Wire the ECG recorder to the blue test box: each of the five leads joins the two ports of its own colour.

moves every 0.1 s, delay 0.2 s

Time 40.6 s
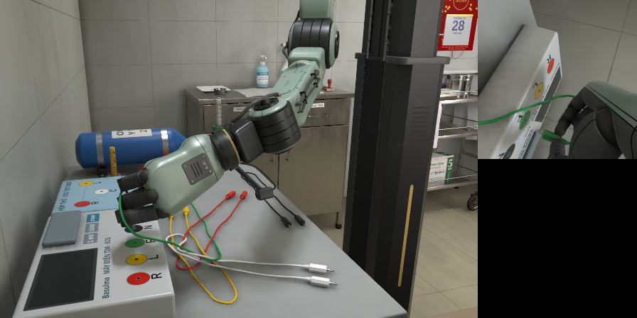C517 R459568402417542536463507407000t522543629i527568631m508554576r487552567e543507486

Rt503513494i500487493m500501499r499501499
Rt502509496i502490495
Rm500500499
hold
Rr500499501
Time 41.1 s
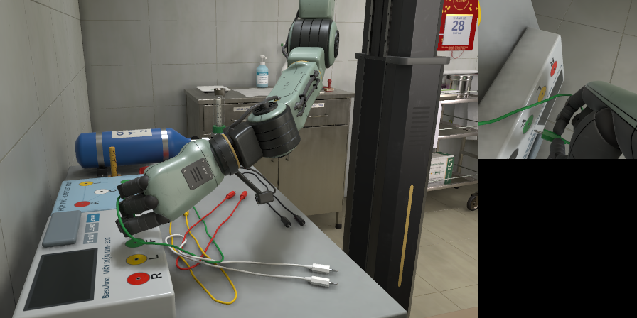C517 R459568402417542536463507407000t522543629i526568632m508555575r486552566e543507486

hold
R501503500498500502500
R502508499496500506500
R502509498496500506500
R502506498t502511495i502489494m500500501
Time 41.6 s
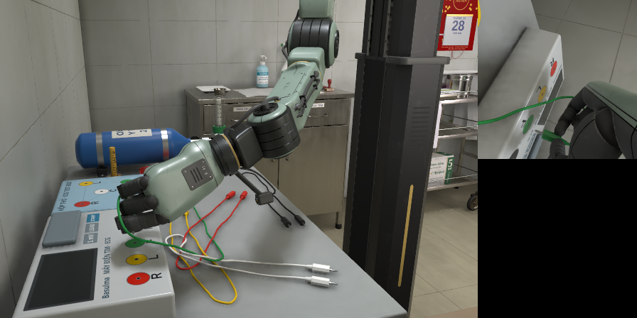C517 R459569402416541535463504407000t521543629i525568632m508554575r486552567e543507485

R501503499t502513493i502487492
R500503501t502510495i502490494
hold
R500501500
R500501500
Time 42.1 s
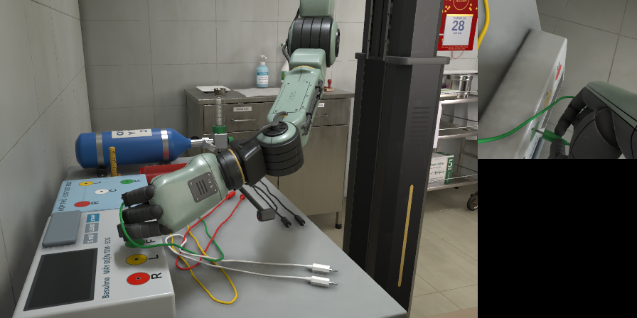C517 R460572402414538534463500407000t521543629i524568632m508554576r486552567e543506484

R500501500
R500502500
hold
R500502500t502511495i502489494
Rt502513494i502487493
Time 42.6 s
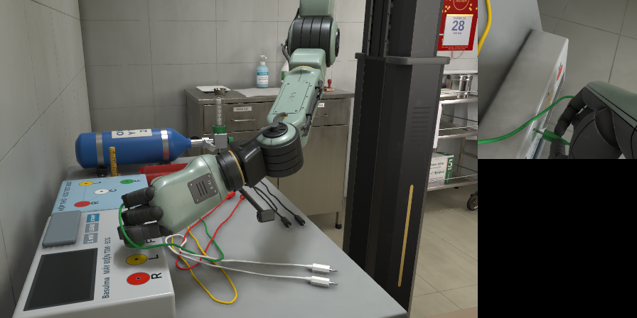C517 R460572402414538534463500407000t521543629i525568632m508554576r486552567e543506483

Rt503514492i502485491
R500501501t504516492i503483490
Rt504519490i503481488
Rt504520489i503480487
Ri504480487
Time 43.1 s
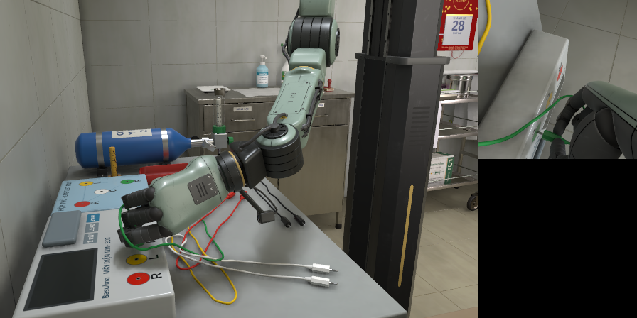C517 R460572402414538534463500407000t521543629i525568632m508554576r486552567e543506483

hold
Rt505525485i506476483
Rt505526484i505475482
R501502501500500499500
R501503500499500497500
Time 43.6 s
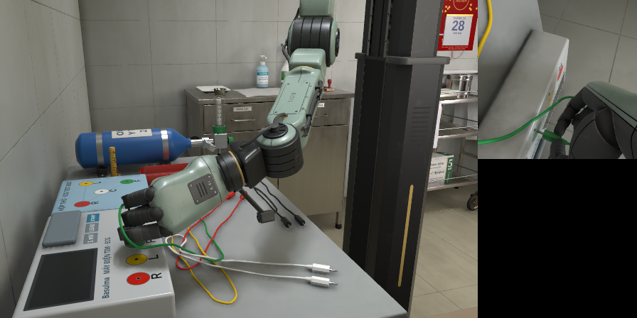C517 R460572402414538534463500407000t521544629i524568632m508554576r486552567e543506483

R500506501498500495500
R500507501498500495500
R501507501498500495500
R501508502498500495500
R501509502499500496500
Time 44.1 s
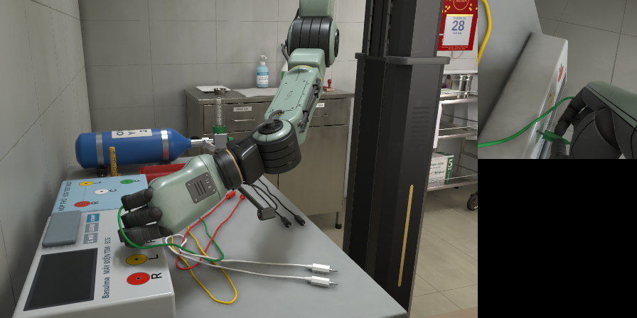C517 R460574402417545533463500407000t520544629i524568632m508554576r486552567e543506485

R501510502499500496500
R501511503t507526484i506474481
R501513503
R501514503
R501512502
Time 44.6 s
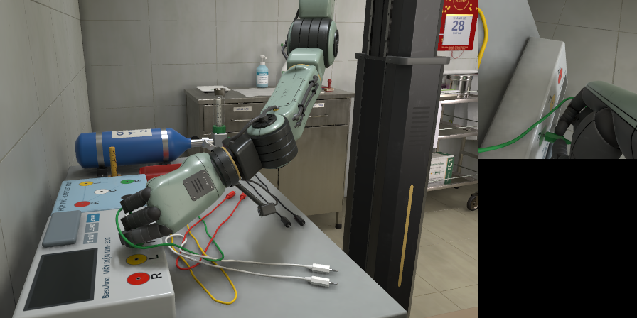C517 R461576402419550531463499407000t518545628i524569633m508554576r486552567e543507485

R501513502
hold
hold
R499505501t509524486i506474482
R498500500t509520489i505478485m500500499r500501499
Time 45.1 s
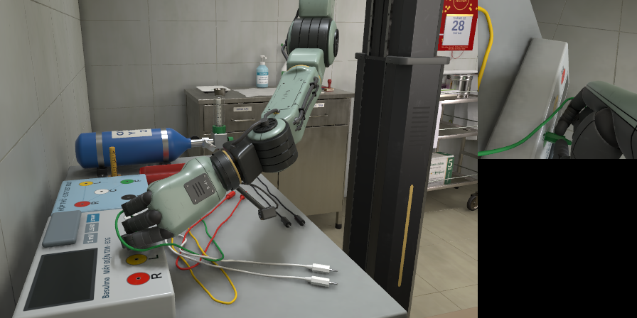C517 R461577402419550531463498407000t516545628i524569633m508554576r486552567e542506485

R498497500t508516492i504482488
R498496500t507512494i503486491
Rt505509496i502489493
R499497500t504508496i502490494
Rt504507497i502492495
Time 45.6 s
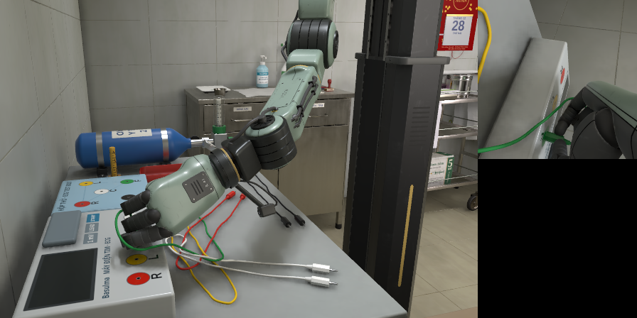C517 R460576402420551531464500407000t519544629i524568632m508554575r486552566e543507486

Rt503507497i502492496m500500501r500499501
Rt502506497i501493496
Rt501503498i500497497m500499504r501498503
Rt501498499i499503498m500498509r501497507
Rt501494500i499508499m500499508r500499509
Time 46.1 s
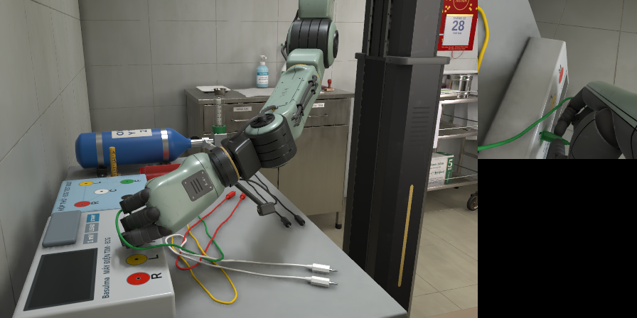C517 R460575402420550532463500407000t521542629i524568632m508554576r486551568e543507486

Rt501494501i499509500m500499507r500500508
Rt500495500m500500503r500499507
Ri500502500m500500505r500499504
Rr500499502
R501500500
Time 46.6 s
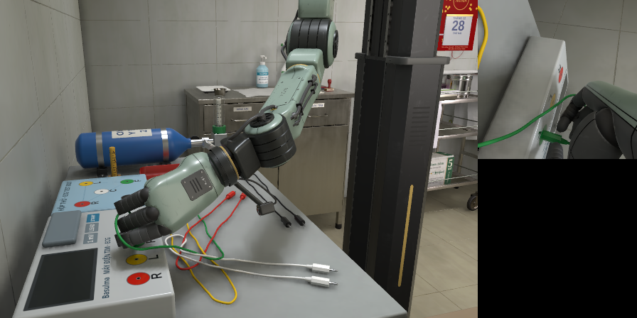C517 R460575402420550532463500407009t522536629i523577631m508552586r487548579e543507486

R506498498
R512494495
R516486494
R516480494
R510485496
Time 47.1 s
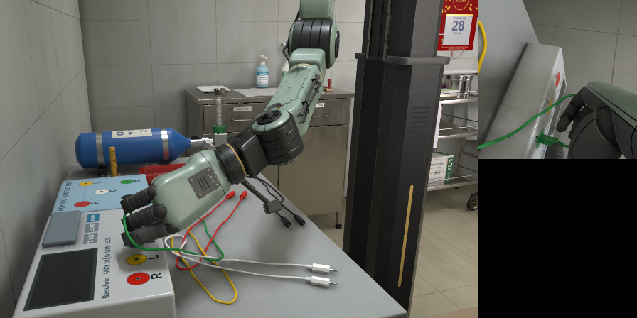C517 R464572400420550532463500407009t522536628i524577631m508552589r486548580e544507487

Rm499501501
hold
Rm500500501
hold
hold
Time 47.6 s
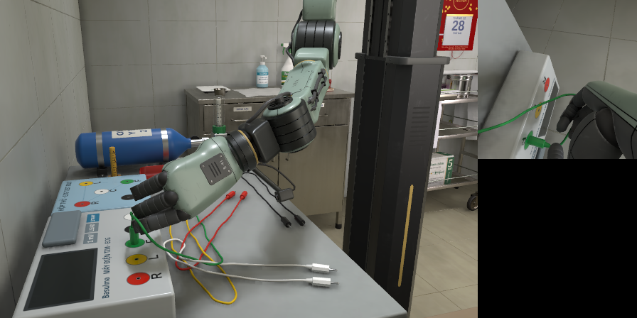C517 R467568399420550532463500407009t522536628i524576631m508553590r486548580e545508488

R510494497
R520489496500501500500
R525486507498505499500i499501499
R526485521495510498500
R515490537494513498500i500501500
R502496548493515498500i500500501
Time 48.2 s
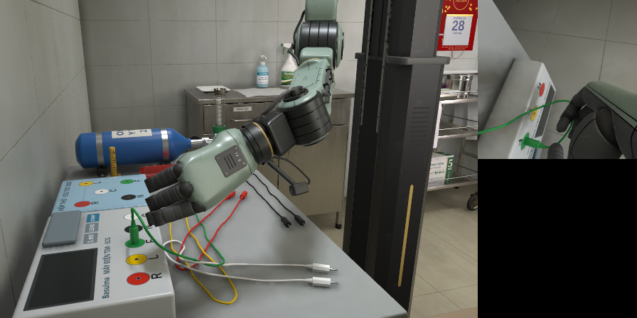C517 R476564401422552535459498409010t522536628i523577630m508552590r486548580e549509493

R496499551492517497500
R496500548492517497500
R496500546493517498500
R497499545493517498500t500501500
R497500544493517498500
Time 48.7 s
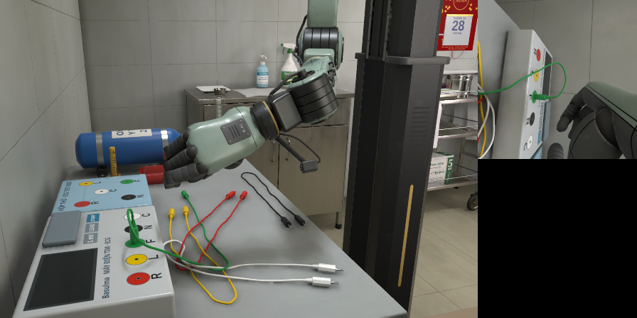C517 R477562427437562546434488426010t522536628i523577631m508552590r486548580e552511508

R496502544493517498500
R496505544492517498500
R496510544492517497500
R497519543493517497500
R497529540493517498500
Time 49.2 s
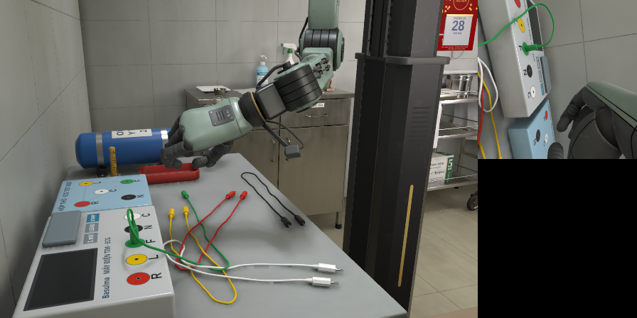C517 R477564452456573553414483452009t522536628i523577631m508552590r486548580e556511520

R497538532494515498500
R498542525495512498500
R498538515496508499500
R499530507498505500500
R500516502499502500500
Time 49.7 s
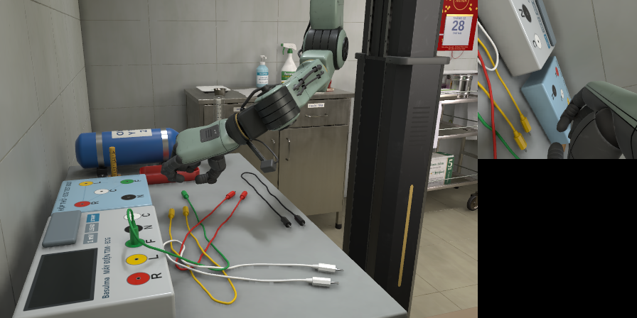C517 R476583470475581553404483480009t522536628i523577631m508552590r486548580e557511520

hold
hold
hold
R493505499
R487511498500499500500
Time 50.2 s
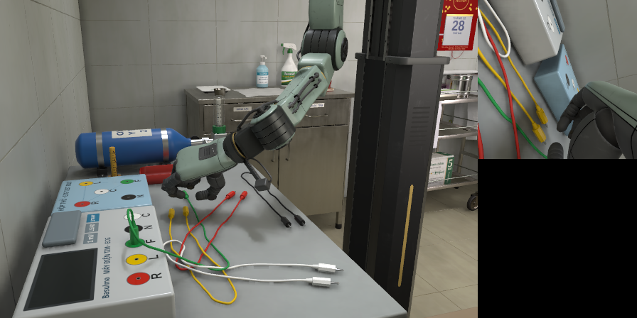C517 R476589471476582553403482483009t522536628i523577631m508552590r486548580e556511519

R490514498
R496514498
R500511500
R501508500
R501506501
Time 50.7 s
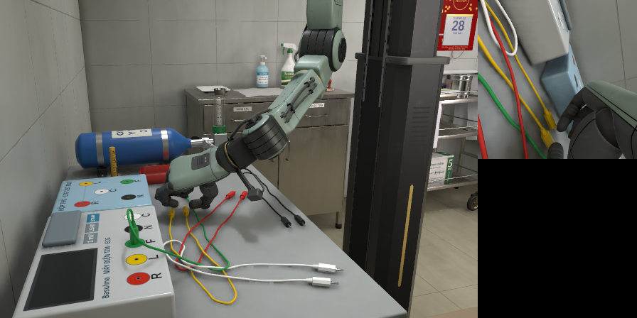C517 R472595470476581553403483482009t522536628i523577631m508552590r486548580e554511514

Ri500500501
hold
Rt501499501
hold
Rt501501501i500499500
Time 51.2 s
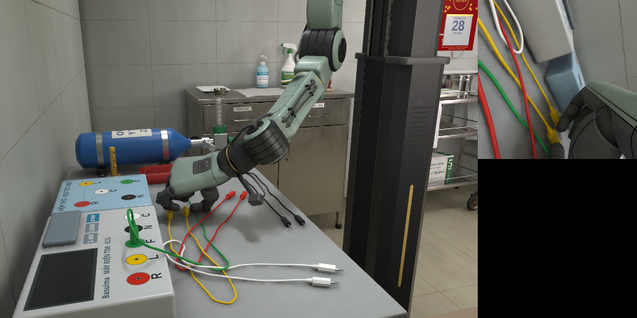C517 R472596470475582552403482482009t521536628i523576630m508552590r486548580e554511514

Rt501504501i500495500
hold
Ri500496500
Rt501502500i500496500
Ri500496500
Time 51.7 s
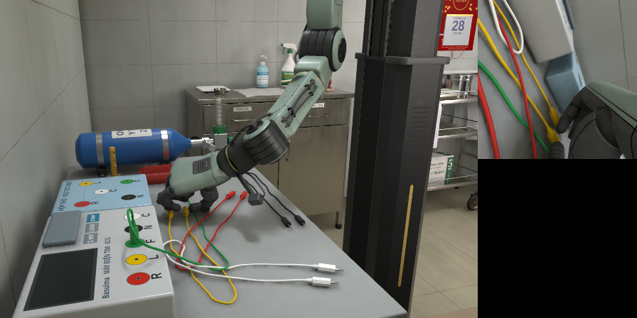C517 R472596470475582552403482482003t521539628i524572630m508552590r486548580e554511514

Rt501502500i500496500
Rt501503501i500496501
Rt501499500i500500501
Rt501502499i500498499m500500499r500500499
Rt502506498i501495497m500499496r500500496
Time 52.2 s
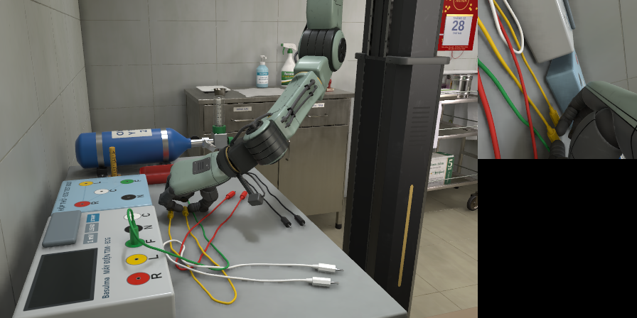C517 R472596470475582552403482482000t521541629i524568631m508552590r486548580e554511514

Rt502507498i501494497
R500501501m500500496r500500496
R500496501m500500496r500500497
R500490501m500500496r500500497
R500492500t501505498i501495498m500500496r500501497
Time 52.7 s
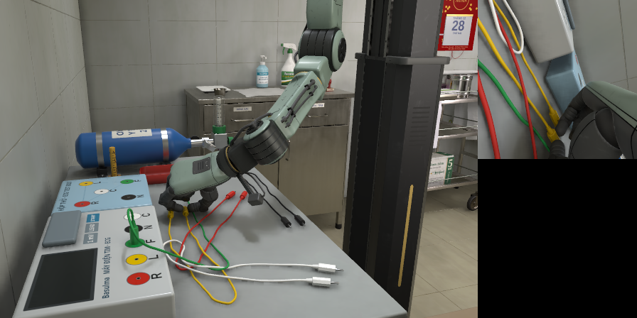C517 R472596470475582552403482482000t521542629i525567631m508552585r486549575e554511515

R500497500t501504498i501497498m500500496r500501497
Rt501503499i501497499r500501497
Rm500501498r500501499
Rm500501500
Ri500497499
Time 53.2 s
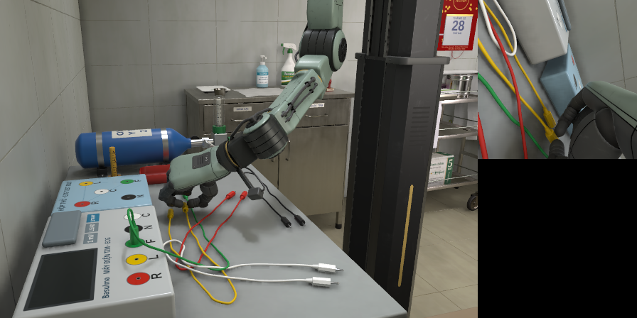C517 R472593470476582552403482482000t522542629i525567631m508552580r486550570e554511515

Rt500503499m500500501r500500501
Rt500503499i500498499
R502498500500504500500t500501501i500500501m500500510r500498509
R505496501500510500500t500503501i500499501
R507496501500514500500t500504501i500499501
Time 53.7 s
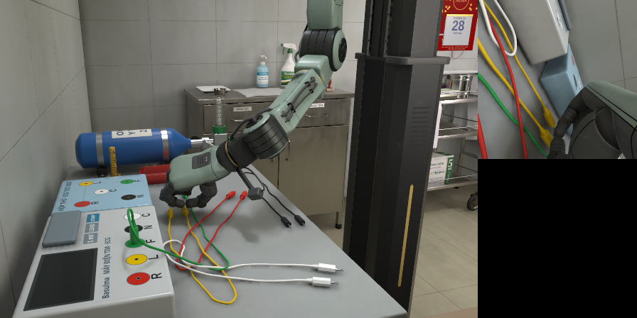C517 R472593470476582553403483483000t523546628i525564629m508553580r486550572e554511515

R506498500500510500500t500501500i499500500
Rt500502499i500497499m499500500r500500499
Rm500500497r500500497
hold
Rt500499499i500501499
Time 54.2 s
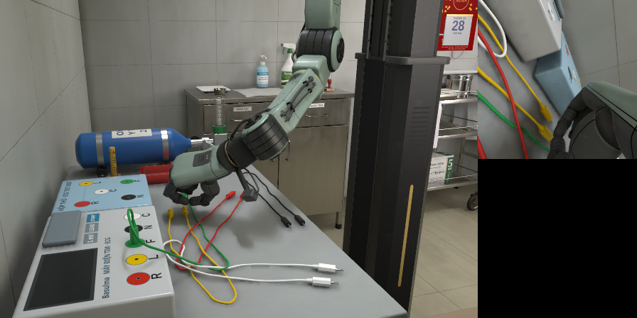C517 R475592471484582556402482498000t522547629i525563631m508553589r486548579e552511511

R500500500t500493500i499509500m500500501r500500501
Rt500489500i498513500m500500502r500500503
hold
Ri499506500m500500502
hold
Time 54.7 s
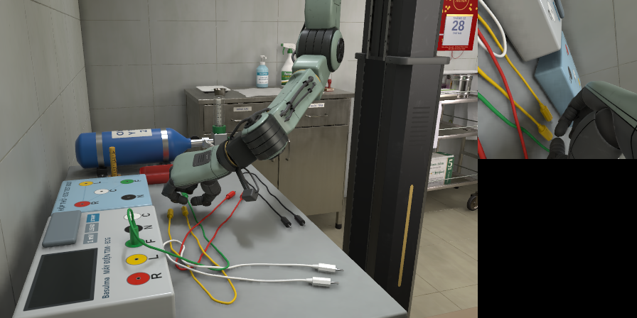C517 R475592471484582556402482498004t522540629i524573631m508553588r486548579e552511511

hold
R500499500
R500493500
R501487500
R504484500
R507484501
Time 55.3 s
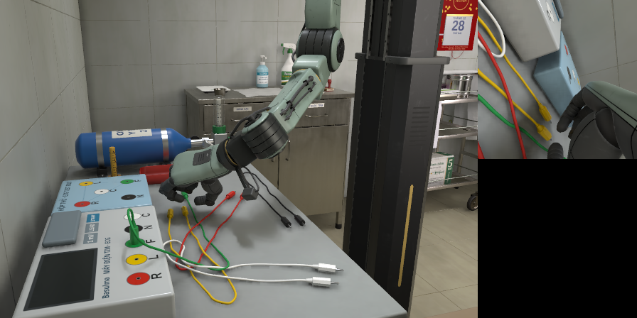C517 R475590471484582555402482498009t522536629i523576631m508553590r486548580e553511513

R505490501
hold
hold
hold
hold
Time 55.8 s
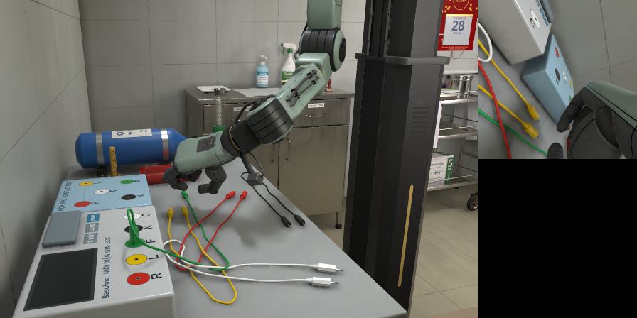C517 R477585471484582555402482498009t522536629i523576631m508553590r486548580e554511515

R500489500
R500478500501498499500
R500476500504494496500
R499479499507490493500
R499482498508487492500
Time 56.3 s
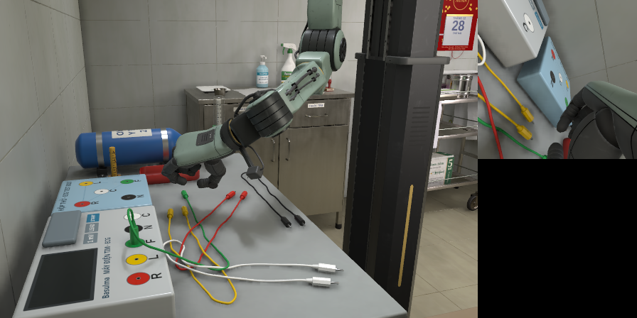C517 R477578471484581556401484495009t522536629i523576631m508553590r486548580e555511518

R499484499508486491500
R500485500508486491500
R500485500508487491500
R500486499508487491500
R500487499509486491500
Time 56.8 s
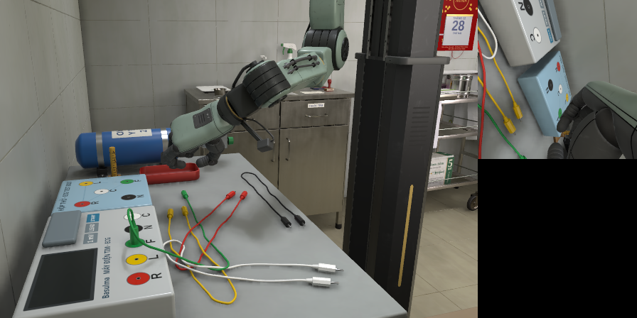C517 R477569471482575564405503469009t522536629i523576631m508553590r486548580e558511521

R499488499509486491500
R499487499508486491500
R500487499508486491500
R500487500509487491500
R500487500509487491500
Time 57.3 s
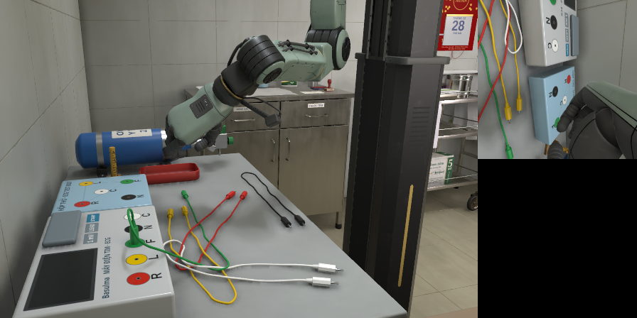C517 R476561470476568569419525447009t522536629i523576631m508553590r486548580e558510521

R500486499508486491500
R499486499508486491500
R498485500509487490500
R497484498509487490500
R494484497508487491500
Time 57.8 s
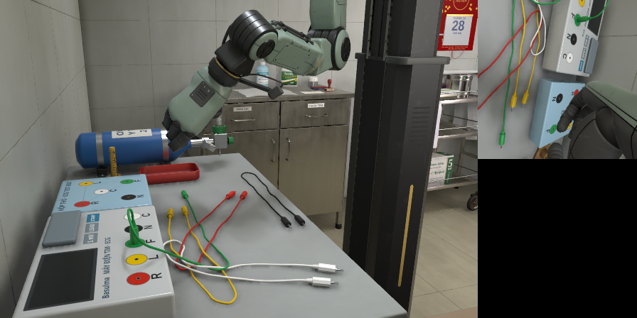C517 R476553470468561573441547434009t522536629i523576631m508553590r486548580e557511518

R488490496506490494500
R485496494504494496500
R490499496502497498500
hold
R500500500500500500500
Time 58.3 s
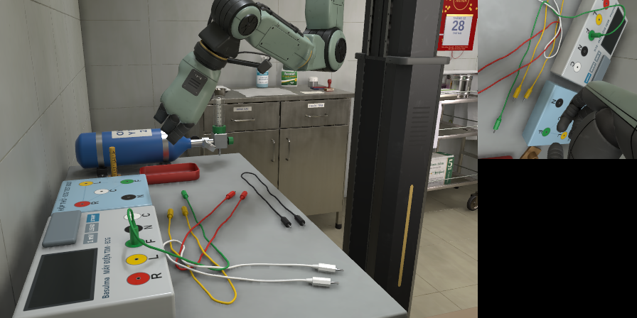C517 R470547468462557573461561432009t522536629i523576631m508553590r486548580e552511512

hold
B499500500
B492500500
B482500500
B476500500
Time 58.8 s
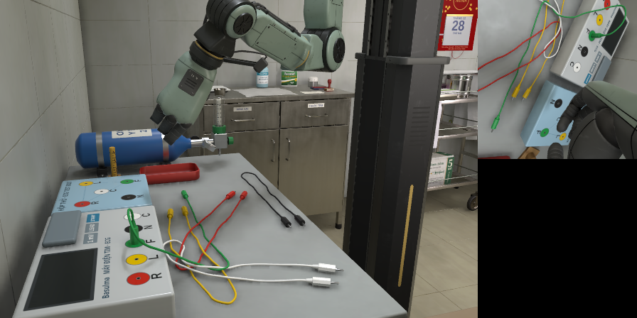C517 R470547468462557573461562432009t522536629i523576631m508553590r486548580e553511512

B480500500
hold
hold
hold
hold
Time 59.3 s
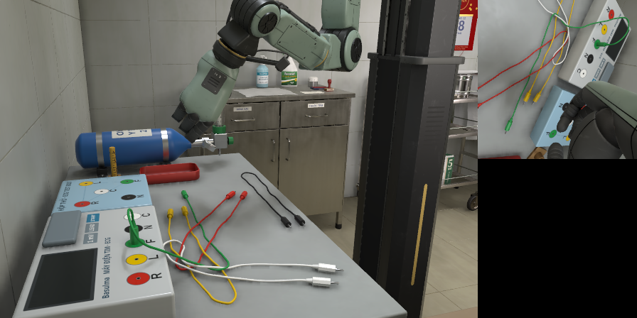C517 R481547469462557573461561432009t522536629i523576631m508553590r486548580e561511513

hold
hold
hold
hold
hold
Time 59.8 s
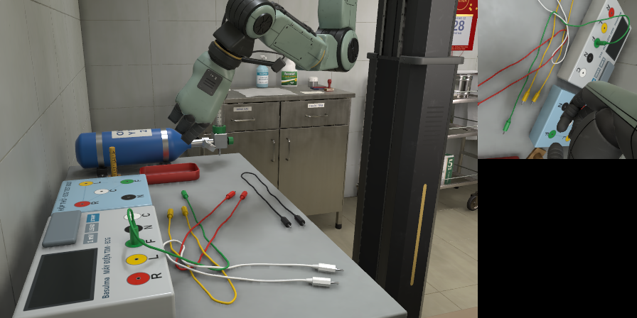C517 R480547469462557573461562432009t522536629i523576631m508553590r486548580e561511513

hold
R492501497
R484503494501498498500
R486510495502493494500
R492516497502488491500
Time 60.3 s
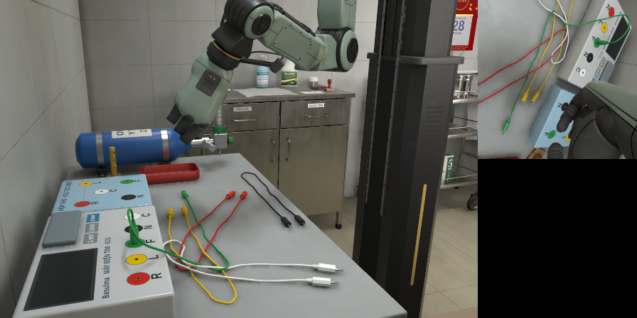C517 R476548468462557573462562432009t522536629i523576631m508553590r486548580e558511510

R497516500502486489500
R500513501503485489500
R500512501503485489500
R500512500503485489500
R499511500503486489500
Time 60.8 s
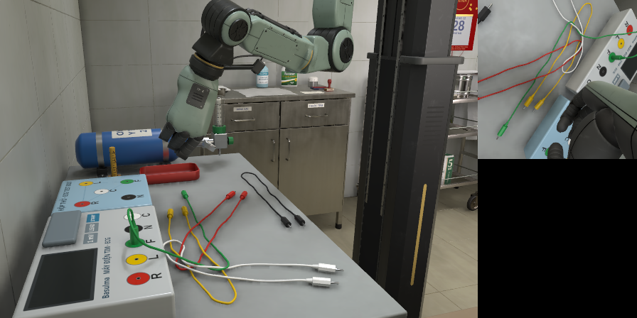C517 R473556467456561566491571430009t522536629i523576631m508553590r486548580e556511509

R499511500503486489500
R499510501502486489500
R500510501502486488500
R500509501503486488500
R500509501503486489500
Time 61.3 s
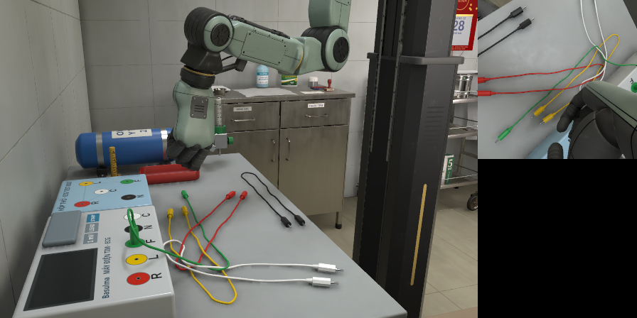C517 R472562467453567557526572436009t522536629i523576631m508553590r486548580e552510506

R499510500503486489500
R499510500503486489500
R499509501503486489500
R500509501503486489500
R499509500503486489500
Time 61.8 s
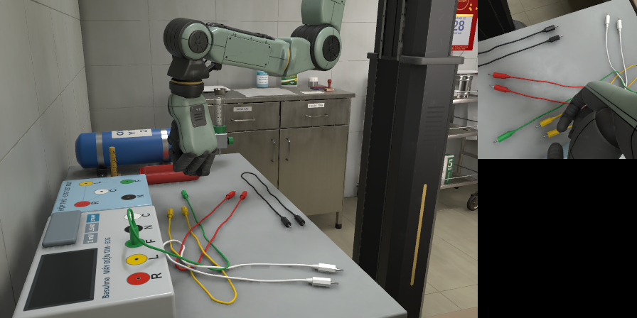C517 R472568467453574548557567452009t522536629i523576631m508553590r486548580e545509502

R499509501503486489500
R499510501503486489500
R499510501503486489500
R499509500503486488500
R499510500503486488500
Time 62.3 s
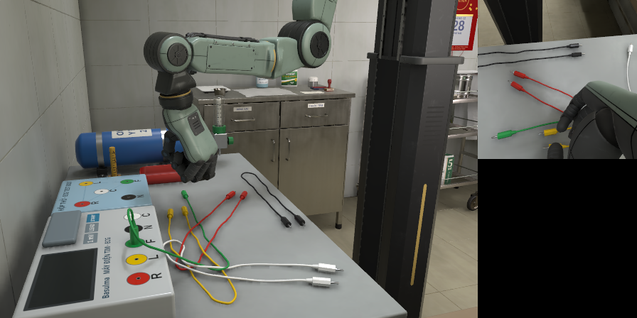C517 R472574467458581540580554475009t522536629i523576631m508553590r486548580e538506497

R499511500503486489500
R499512500503486490500
R499512500503485489500
R499513500503485489500
R498515500503486489500
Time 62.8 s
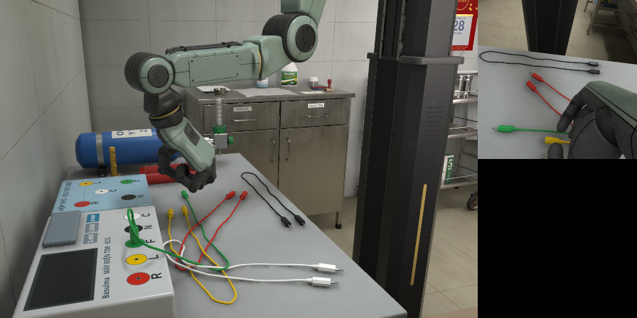C517 R472580467466588534593535502009t522536629i523576631m508553590r486548580e529502490

R498516500503487490500
R499514500502491493500
R500512500501496496500
R501507500500498499500
hold
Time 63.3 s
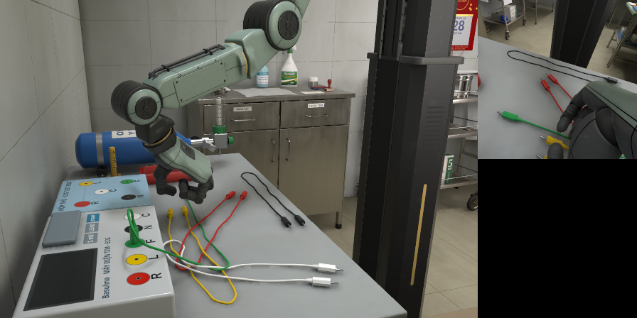C517 R471589467474591532595518525009t522536629i523576631m508553590r486548580e519496482

R500500500
hold
R500501500
R502505500
R505510501
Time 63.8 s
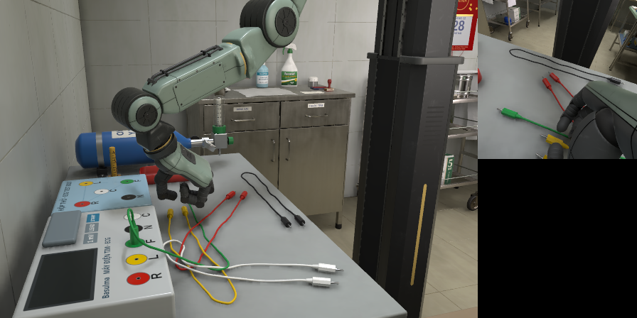C517 R471590467474591532595518526009t522536629i523576631m508553590r486548580e519496482

R504513500
R501514500
R500512500
R499509500
R500505500
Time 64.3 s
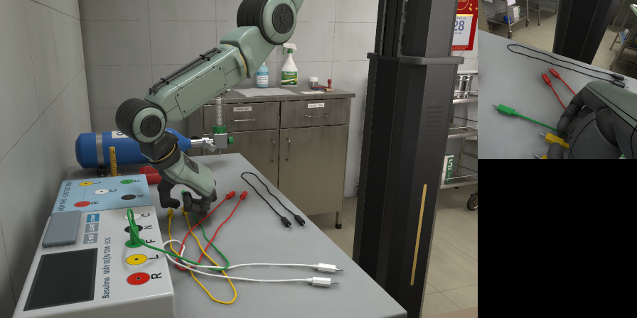C517 R473596467474591532595518526009t522536629i523576631m508553590r486548580e516493479

hold
Ri500501501
hold
Rt500502500i500500501
Rt499505500i500496501
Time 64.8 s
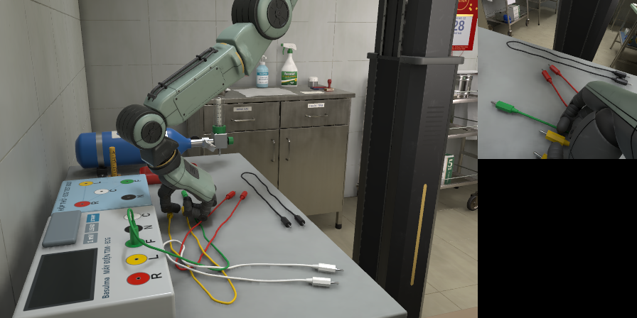C517 R473597467474591532595518526008t523536628i524575630m508553590r486548580e515492478

hold
R499502500i500496501
Rt500502500i500496501
Ri500496501
Rt500502501i500496501
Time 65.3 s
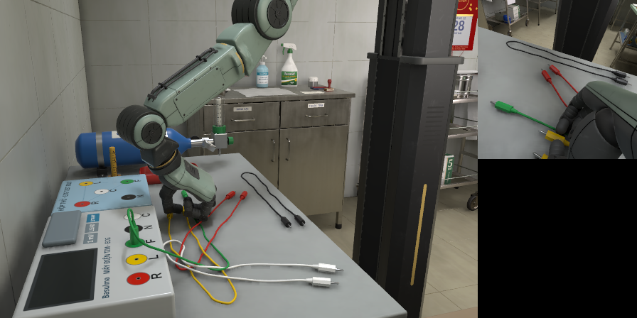C517 R473598467474591532595518526001t522541628i524571630m508553590r486548580e514492478

Rt500501499i500499499
Rt501505498i501495498m500500497r500500497
Rt501509496i502492496m500499496r500500496
R499500500i502491496
R499498500t501509496m500500496r500500496
